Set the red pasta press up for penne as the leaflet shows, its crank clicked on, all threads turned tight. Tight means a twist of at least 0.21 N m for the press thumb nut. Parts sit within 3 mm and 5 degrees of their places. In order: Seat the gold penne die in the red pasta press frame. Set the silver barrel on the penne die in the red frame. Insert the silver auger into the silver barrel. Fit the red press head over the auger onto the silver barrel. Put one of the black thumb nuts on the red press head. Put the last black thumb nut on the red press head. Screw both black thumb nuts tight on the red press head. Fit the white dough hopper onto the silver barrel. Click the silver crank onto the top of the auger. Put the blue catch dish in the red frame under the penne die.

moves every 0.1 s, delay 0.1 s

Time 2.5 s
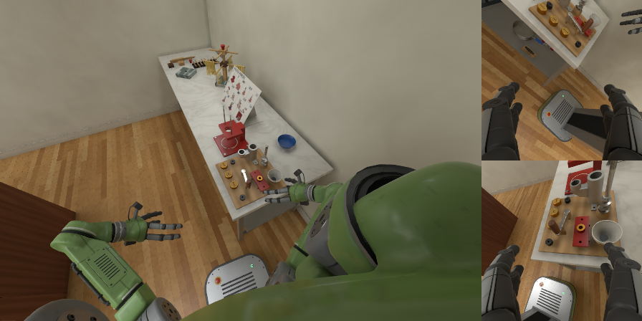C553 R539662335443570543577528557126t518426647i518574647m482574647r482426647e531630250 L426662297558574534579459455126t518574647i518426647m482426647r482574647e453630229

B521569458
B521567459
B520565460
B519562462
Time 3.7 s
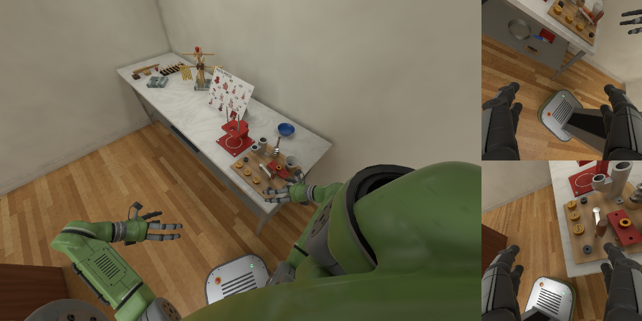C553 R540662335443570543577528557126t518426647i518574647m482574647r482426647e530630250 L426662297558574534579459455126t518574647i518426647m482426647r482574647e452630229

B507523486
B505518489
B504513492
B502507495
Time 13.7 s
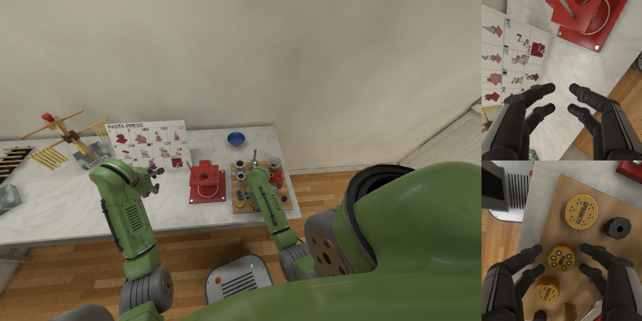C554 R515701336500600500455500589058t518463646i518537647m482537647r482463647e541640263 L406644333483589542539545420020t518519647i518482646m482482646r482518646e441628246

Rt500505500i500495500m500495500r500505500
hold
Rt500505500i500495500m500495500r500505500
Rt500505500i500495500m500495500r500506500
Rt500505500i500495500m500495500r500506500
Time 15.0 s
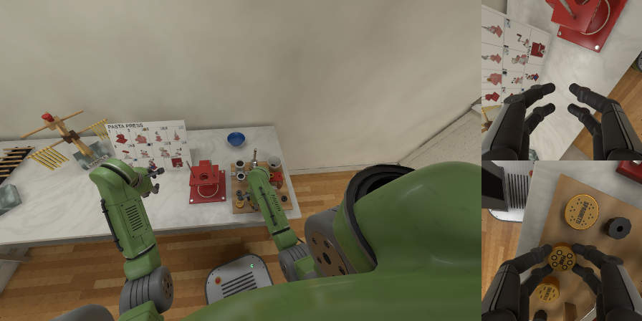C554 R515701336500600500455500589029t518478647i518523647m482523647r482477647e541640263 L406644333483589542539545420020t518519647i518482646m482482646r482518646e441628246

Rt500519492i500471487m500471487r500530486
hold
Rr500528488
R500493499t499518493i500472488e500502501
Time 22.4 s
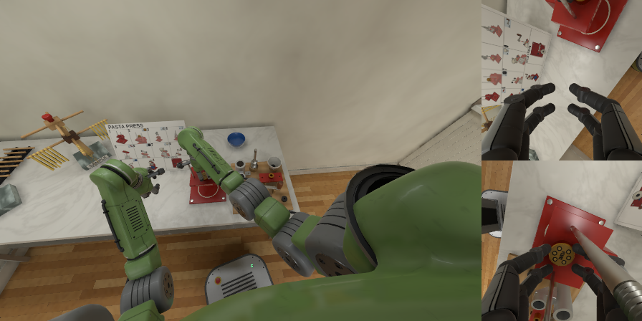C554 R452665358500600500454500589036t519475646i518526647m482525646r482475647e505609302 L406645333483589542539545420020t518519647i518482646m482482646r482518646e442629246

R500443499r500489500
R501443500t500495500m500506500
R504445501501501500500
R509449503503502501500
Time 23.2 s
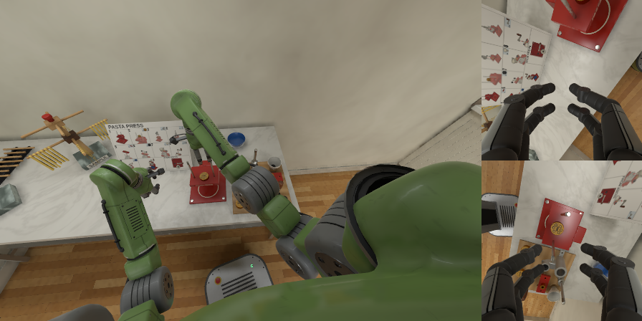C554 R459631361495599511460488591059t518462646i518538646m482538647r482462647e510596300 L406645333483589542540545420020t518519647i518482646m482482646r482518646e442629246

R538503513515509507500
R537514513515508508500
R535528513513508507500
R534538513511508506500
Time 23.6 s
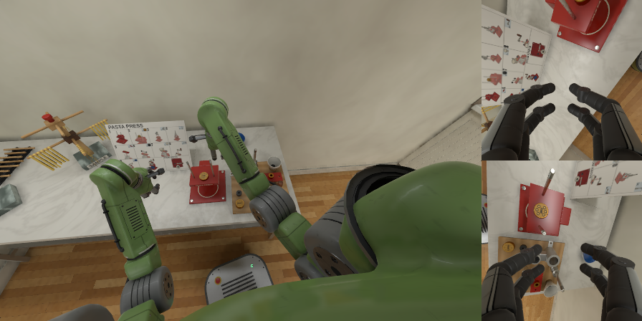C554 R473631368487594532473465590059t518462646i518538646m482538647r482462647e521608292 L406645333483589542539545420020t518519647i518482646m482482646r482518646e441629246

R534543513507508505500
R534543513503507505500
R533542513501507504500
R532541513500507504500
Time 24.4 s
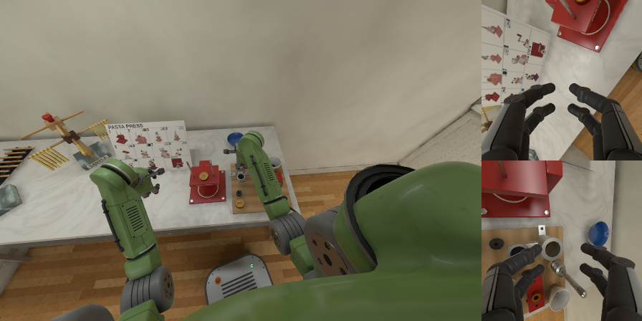C554 R498663379483588544496455589059t518462646i518538646m482538647r482462647e534626281 L406645333483589542539545420020t518519647i518482646m482482646r482518646e441629246

hold
hold
hold
hold
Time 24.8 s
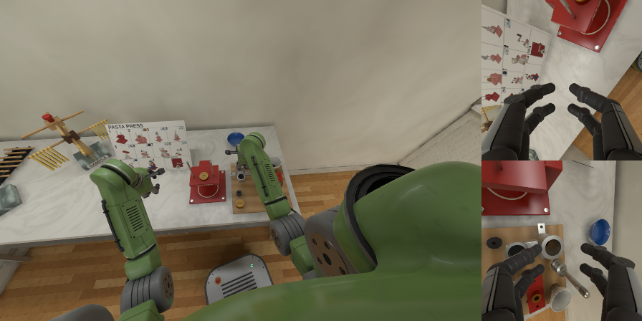C554 R498663379483588544496455589059t518462646i518538646m482538647r482462647e534626281 L406645333483589542539545420020t518519647i518482646m482482646r482518646e441629246

R499505501494500498500
R498510503488500495500
R498513505484500493500
R498514505482500493500
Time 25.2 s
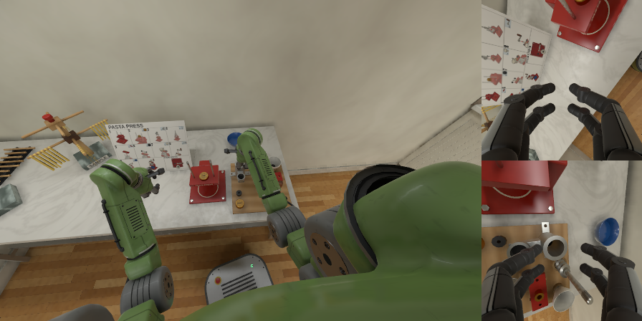C554 R497666380487593534495465594059t518462646i518538646m482538647r482462647e532624286 L406645333483589542539545420020t518519647i518482646m482482646r482518646e441629246

R498515505481500493500
R498515505482500494500
R498518504485500494500
R499521503488500495500
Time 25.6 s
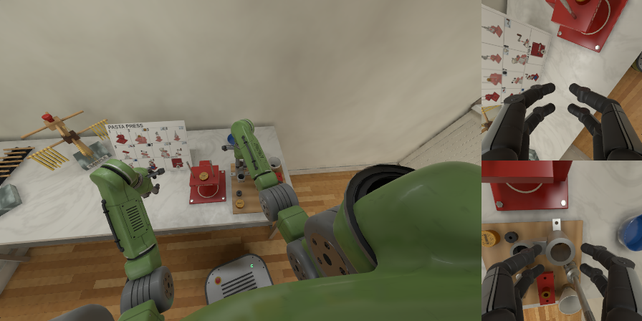C554 R497674381498600507492493599059t518462646i518538646m482538647r482462647e525615305 L406645333483589542539545420020t518519647i518482646m482482646r482518646e441629246

R499522500493500497500
R500519499
R501512498
hold
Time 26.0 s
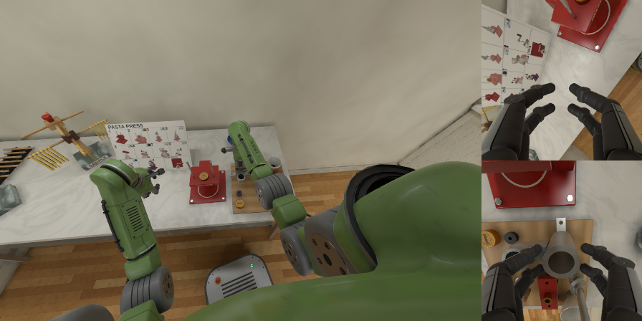C554 R497681381501600500492500600059t518462646i518538646m482538647r482462647e524614309 L406645333483589542539545420020t518519647i518482646m482482646r482518646e441629246

hold
hold
Rt500503500i500497500m500497500r500503500
Rt500505500i500495500m500495500r500505500
hold
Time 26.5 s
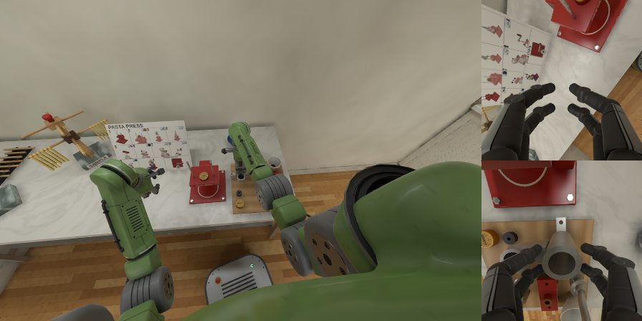C554 R497682382501600500492500600059t518463646i518537646m482538647r482463647e524615309 L406645333483589542539545420020t518519647i518482646m482482646r482518646e441629246

R500499499t500505500i500495500m500495500r500505500
Rt500505500i500495500m500495500r500505500
Rt500505500i500495500m500495500r500505500
Rt500505500i500495500m500495500r500505500
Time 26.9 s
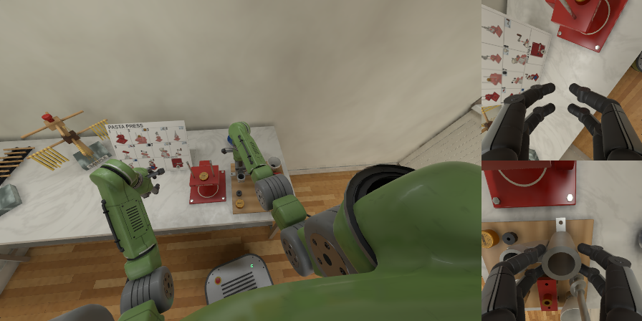C554 R497682382500600500492500600047t518469647i518532647m482532647r482468647e524615309 L406645333483589542539545420020t518519647i518482646m482482646r482518646e441629246

Rt500501500i500499500m500499500r500501500
Rt500516495i500477493m500477493r500523493
Rt500531487i500456479m500456479r500543479
Rt500541478i500445464m500444464r500555464
Ri500446466m500446466r500554465
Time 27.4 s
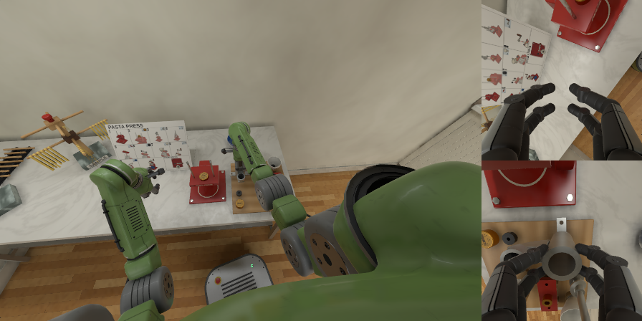C554 R497682381501600500492500600038t519473646i518528646m482528646r482472646e524615309 L406645333483589542539545420020t518519647i518482646m482482646r482518646e441629246

Ri500447467m500447467r500553466
Rt499538480
R500496499
R500488499
R500478499
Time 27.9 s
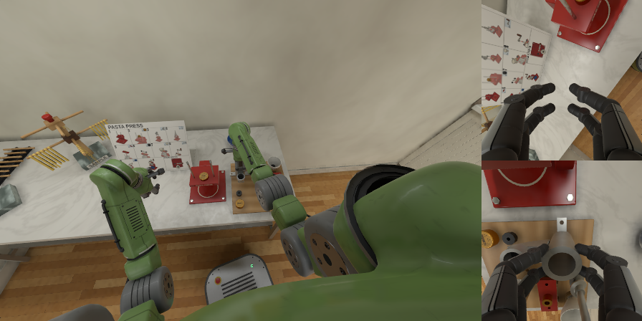C554 R497682381501600500492500600037t520474645i518527646m482528646r482473646e524615309 L406645333483589542539545420020t518519647i518482646m482482646r482518646e441629246

R500472499
R501472499
R501481499e499495504
hold
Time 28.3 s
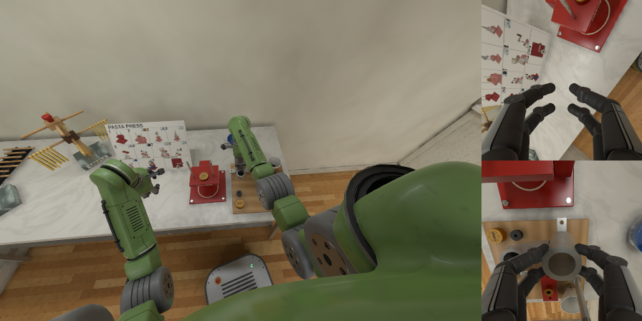C554 R497672381500600501492499600037t520474645i518527646m482528646r482473646e524612308 L406645333483589542539545420020t518519647i518482646m482482646r482518646e441629245

hold
hold
R495485496
R490471493
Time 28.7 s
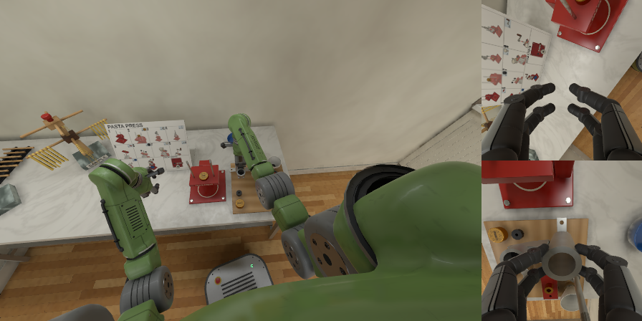C554 R497671381501600501492500600037t520474645i518527646m482528646r482473646e524611308 L406644332483589541540545420020t518519647i518482646m482482646r482518646e441629246

R485457491499499501500
R482452489
R480446490
R480446489
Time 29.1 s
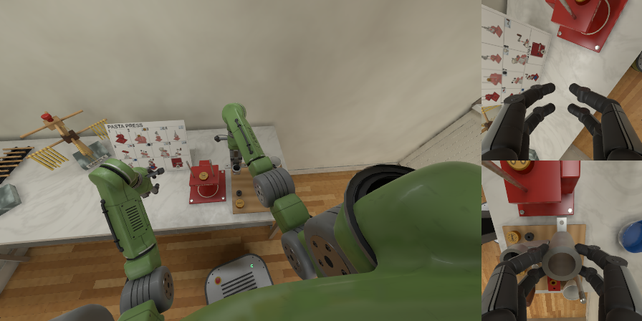C554 R489652378500600500492500600037t520474645i518527646m482528646r482473646e521602308 L406644333483589542539545420020t518519647i518482646m482482646r482518646e441629246

R480446489
R479447488
R479446488e488468504
R479446487e487469504 Le500500501
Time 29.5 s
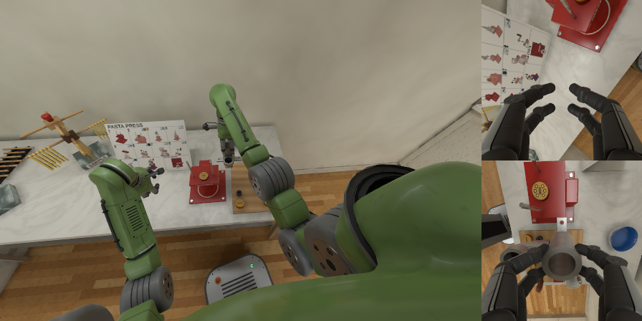C554 R482634374500600500492500600037t520474645i518527645m482528646r482473646e518592307 L406644333483589541539545420020t518519647i518482646m482482646r482518646e441629246

R479446488e486467504 Le500501501
R477449487499499500500
R470457484e483470502
R464468480
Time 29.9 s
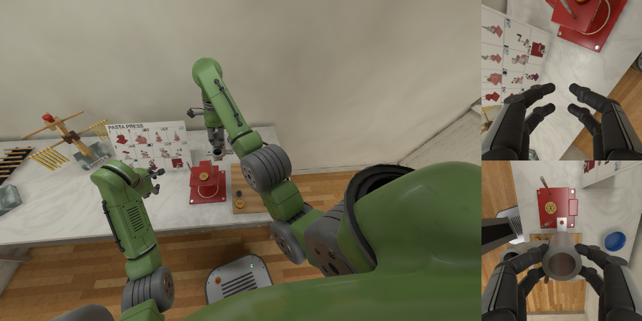C554 R473615369500600500491500600037t520474645i518527645m482528646r482473646e513580308 L406645333483589542539545420020t518519647i518482646m482482646r482518646e441630246

R458483477
R456494476499499500500
R464505479i501447467m501447467r501553466e480506498
R477508486i501447467m501447467r501553466e486513499 Le500497500
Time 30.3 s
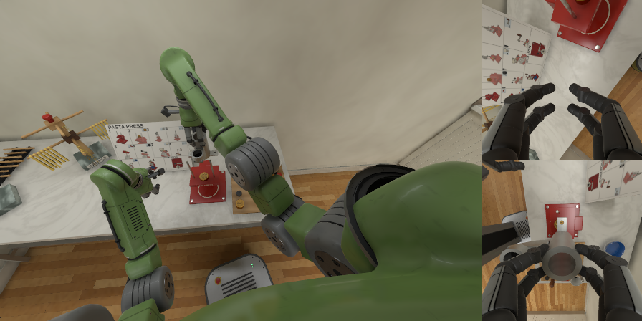C554 R454609360500600499490501599037t520474645i518527645m482527646r482473646e503574306 L406644333483589542539545420020t518519647i518482646m482482646r482518646e442630246

R491508493i501447467m501447467r501553466e494510500
Rt498538480i501447467m501447467r501553466e498502500
Ri501447467m501447467r501553466
R502497499i502447467m502447467r502553466
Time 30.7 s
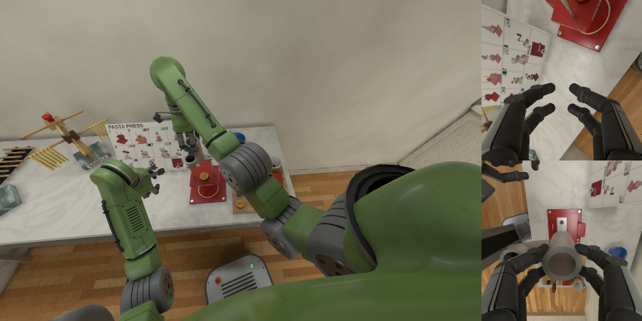C554 R452612358500600499490501599037t519474645i518527645m482528646r482473646e501577306 L406645333483589541539545420020t518519647i518482646m482482646r482518646e442629245

Ri502447467m502447467r502553466
R501500498i502447467m502447467r502553466
R501502498i502447467m502447467r502553466
R501504498i502447467m502447467r502553466
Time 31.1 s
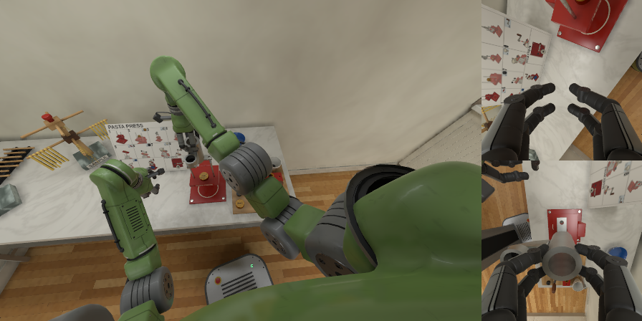C554 R451613358500600499490501599037t519474645i518527645m482528646r482473646e501578306 L406645333483589542540545420020t518519647i518482646m482482646r482518646e442629246

R502504498i502447467m502447467r502553466
R502504498i502447467m502447467r502553466
R502504499i502447467m502447467r502553466
R501505499i502447467m502447467r502553466
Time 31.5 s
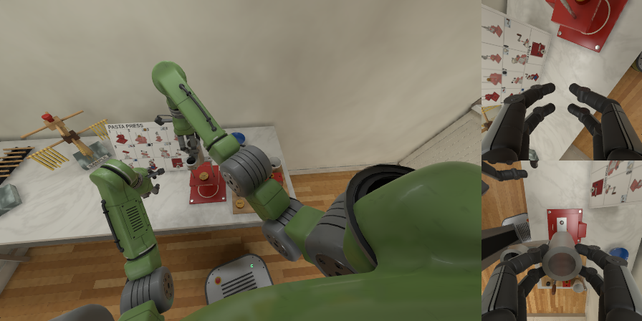C554 R451616358500600499490501599037t519474645i518527645m482528646r482473646e501579305 L406645333483589542539545420020t518519647i518482646m482482646r482518646e442629245

R501505499i502447467m502447467r502553466
Ri502447467m502447467r502553466
Ri502447467m502447467r502553466
Ri502447467m502447467r502553466
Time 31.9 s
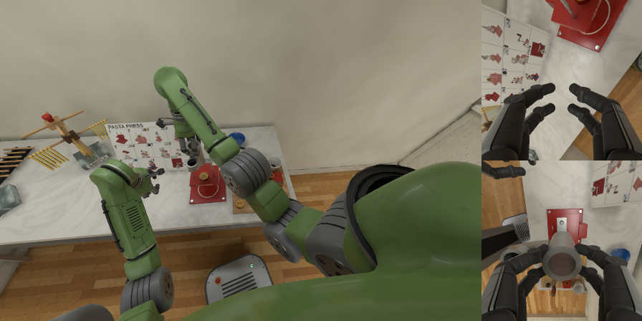C554 R451618358500600499490501599037t519474645i518527645m482528646r482473646e501582305 L406645333483589542540545420020t518519647i518482646m482482646r482518646e442629245

Ri502447467m502447467r502553466
Ri502447467m502447467r502553466
Ri502447467m502447467r502553466
R502497498i502447467m502447467r502553466
Ri502447467m502447467r502553466
Ri502447467m502447467r502553466
Ri502447467m502447467r502553466
Ri502447467m502447467r502553466
Ri502447467m502447467r502553466
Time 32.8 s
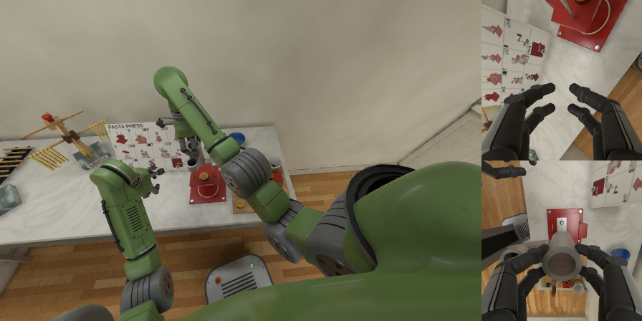C554 R452618358500600499490501599037t519474645i518527645m482528646r482473646e502582305 L406645333483589542540545420020t518519647i518482646m482482646r482518646e442629246

R502503499i502447467m502447467r502553466
R502514498i502447467m502447467r502553466
R502524498i502447467m502447467r502553466e501516499
R501528499i502447467m502447467r502553466e502516498
R501529499i502447467m502447467r502553466e502514498
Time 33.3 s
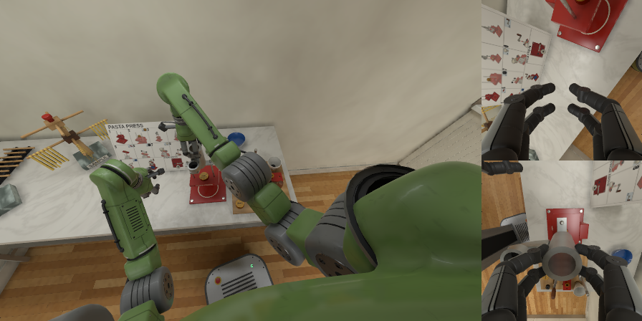C554 R452625358500600499490501599037t519474645i518527645m482528646r482473646e502587305 L406645333483589542540545420020t518519647i518482646m482482646r482518646e442629246

R501529499i502447467m502447467r502553466e502517498 Le500497499
R501529498i502447467m502447467r502553466e501518499
R502529498i502447467m502447467r502553466
R502529498i502447467m502447467r502553466
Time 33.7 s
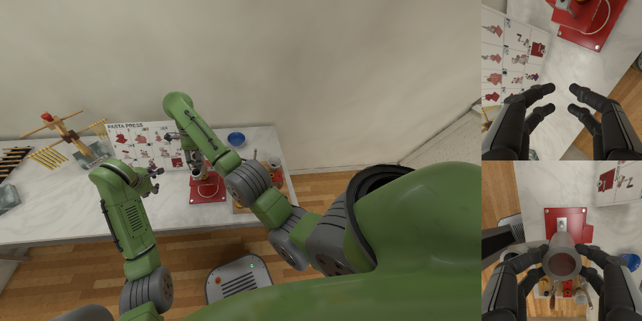C554 R452637358500600499490501599037t519474645i518527645m482528646r482473646e503594303 L406644333483589542539545420020t518519647i518482646m482482646r482518646e442628245

R501527499i502447467m502447467r502553466
R501523499i502447467m502447467r502553466
R501516499i502447467m502447467r502553466
R501507499i502447467m502447467r502553466
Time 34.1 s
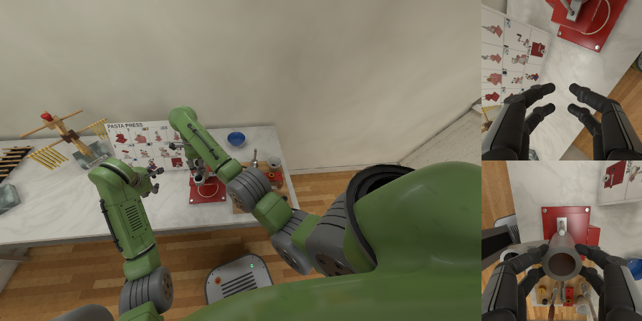C554 R452648358500600499490501599037t519474645i518527645m482528646r482473646e504600303 L406644333483589542539545420020t518519647i518482646m482482646r482518646e442628245

R502502498i502447467m502447467r502553466
Ri502447467m502447467r502553466
Ri502447467m502447467r502553466
Ri502447467m502447467r502553466
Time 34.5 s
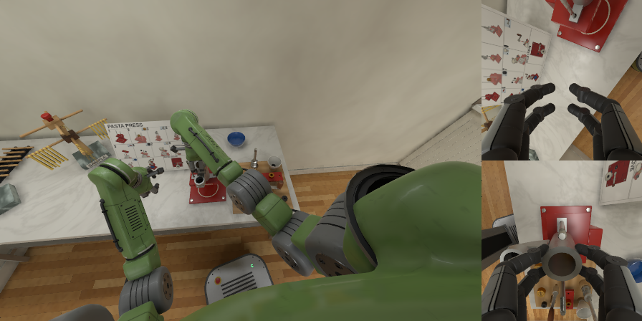C554 R452650358500600499490501599037t519474645i518527645m482528645r482473646e504601303 L406644333483589542539545420020t518519647i518482646m482482646r482518646e442628246

R501500499500500500500t499521492i502469488m502469488r502531488
R501499499t500500501i500499500m500499500r500501500
Rt500499500i500501500m500501500r500499500
R502498499t500499500i500501500m500501500r500499500
R501491499t500499499i500501500m500501500r500499500
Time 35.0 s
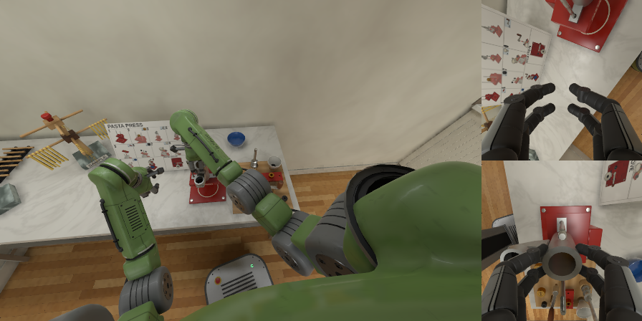C554 R452650358500600500490500599041t519472646i518530646m482530646r482471646e504601303 L406644333483589542539545420020t518519647i518482646m482482646r482518646e442628246

R501479499t500498500i500501500m500501500r500499500
R503465500501501500500t500492500i500507500m500507500r500492500
R508454501502504501500t499490500i500509500m500509500r500490500
R520457505505511502500t499493500i500507500m500506500r500493500
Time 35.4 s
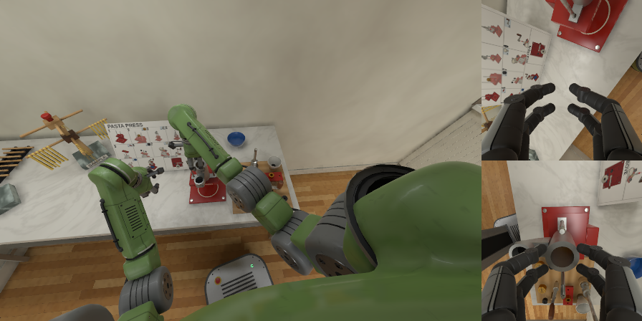C554 R452643358500600500490500600047t519469646i518532646m482532646r482469646e504597303 L406644333483589542540545420020t518519647i518482646m482482646r482518646e442628246

R536471510510521504500i500503500
R549486515513528506500t500500501
R554492517514531508500
R555499517514531510500
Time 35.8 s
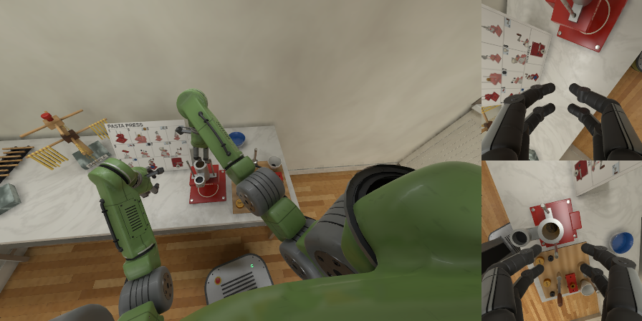C554 R464630363496599513516488598060t518462646i518538646m482538646r482462646e513595298 L406644333483589542540545420020t518519647i518482646m482482646r482518646e442628246

R553508516514529511500
R551516516512528512500
R549520516510528513500
R549521516507528513500
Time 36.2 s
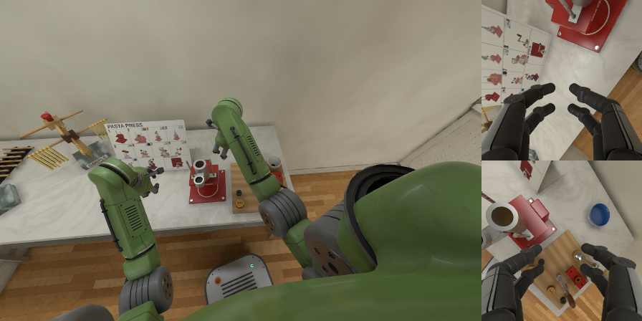C554 R485632371490593534557477579060t518462647i518538646m482538646r482462646e526605288 L406644333483589542539545420020t518519647i518482646m482482646r482518646e441628246

R550521516503527512500
R549520517500526512500
R548520517499526512500
R543518515498523511500
